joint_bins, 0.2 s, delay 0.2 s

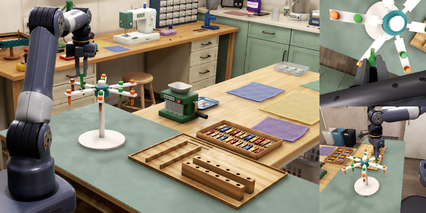R joints -32 34 57 0 89 -8, 493 276 315, 0 0 -100, 65 -76 0, 17. Torso joints 581. Base. Camera -689 -1161 869, 71 61 -35, 66 -75 4

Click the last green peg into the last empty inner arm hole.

128 128 133 128 123 128 18 128 128 128 128
